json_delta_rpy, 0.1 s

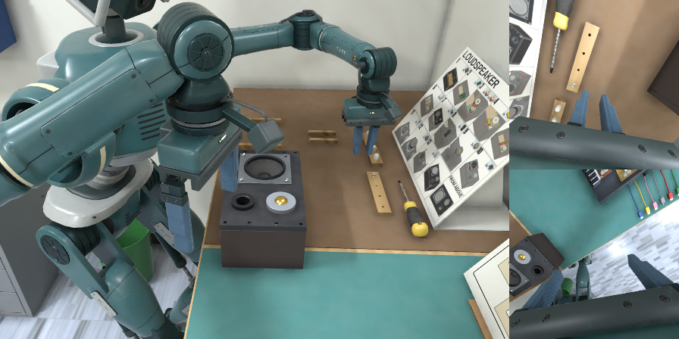R 382 -313 309, 0 0 -100, 0 -100 0, 110. L 495 230 109, -1 -1 -100, -89 -46 1, 20. Base. Camera 591 -676 656, -31 76 -57, 93 38 0

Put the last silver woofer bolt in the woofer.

{"left": {"position": {"x": 9.8, "y": 10.5, "z": -4.6}, "rotation": {"roll": -0.1, "pitch": -0.1, "yaw": 9.4}}}
